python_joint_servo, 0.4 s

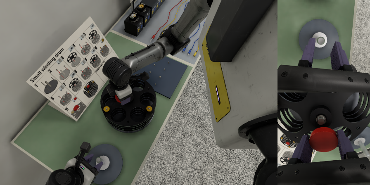R joints 6 19 -40 120 20 -111 17, 323 -115 203, 0 0 -100, -51 86 0, 54. L joints 27 32 -49 89 76 -84 91, 413 145 166, -33 -47 -82, -82 57 0, 36. Torso joints 563. Base. Camera 243 225 880, 1 -46 -89, -100 -1 -1
right.servo_j([0.105, 0.335, -0.692, 2.101, 0.344, -1.943, 0.290])
right.gripper.move(0.054)
left.servo_j([0.463, 0.561, -0.848, 1.554, 1.325, -1.467, 1.584])
left.gripper.move(0.036)
torso.move(0.563)
base.move(0.000, 0.000, 0.000)

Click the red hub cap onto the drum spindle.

right.servo_j([0.034, 0.386, -0.692, 2.121, 0.329, -1.876, 0.288])
right.gripper.move(0.045)
